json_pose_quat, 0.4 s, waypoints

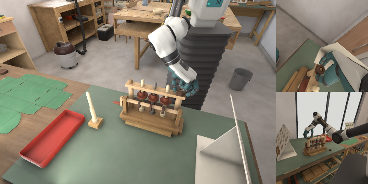R 578 -255 231, 0 0 -100, 37 93 0, 37, tips 16 21 124, 24 72 125, 6 74 125, -10 41 57, -22 41 51. Base. Camera 1037 -431 607, -76 0 -65, -1 100 1
{"arm": {"position": [0.578, -0.255, 0.231], "rotation": [0.002, 0.191, 0.982, 0.000], "gripper": 0.037, "thumb": [0.016, 0.021, 0.124], "index": [0.024, 0.072, 0.125], "middle": [0.006, 0.074, 0.125], "ring": [-0.010, 0.041, 0.057], "little": [-0.022, 0.041, 0.051]}, "base": [0.000, 0.000, 0.000]}

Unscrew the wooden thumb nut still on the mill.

{"arm": {"position": [0.577, -0.255, 0.231], "rotation": [0.000, 0.565, 0.825, -0.001], "gripper": 0.043, "thumb": [0.015, 0.017, 0.124], "index": [0.024, 0.075, 0.125], "middle": [0.007, 0.075, 0.125], "ring": [-0.010, 0.040, 0.062], "little": [-0.022, 0.040, 0.057]}}
